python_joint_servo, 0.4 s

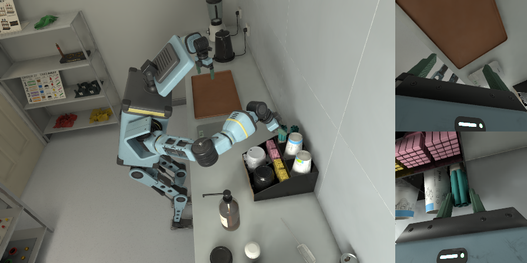R joints 125 40 -92 78 -106 68 -139, 706 -270 213, 62 2 -79, -3 100 0, 38. L joints 138 61 -85 120 114 -106 103, 381 282 247, 1 -1 -100, 64 -77 1, 110. Torso joints 438. Base. Camera 367 -1182 1165, -5 72 -69, 99 -7 -15
right.servo_j([2.185, 0.694, -1.599, 1.368, -1.846, 1.185, -2.434])
right.gripper.move(0.038)
left.servo_j([2.408, 1.068, -1.480, 2.089, 1.997, -1.857, 1.792])
left.gripper.move(0.110)
torso.move(0.438)
base.move(0.000, 0.000, 0.000)

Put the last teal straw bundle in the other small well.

right.servo_j([2.177, 0.700, -1.634, 1.381, -1.853, 1.147, -2.414])
right.gripper.move(0.045)
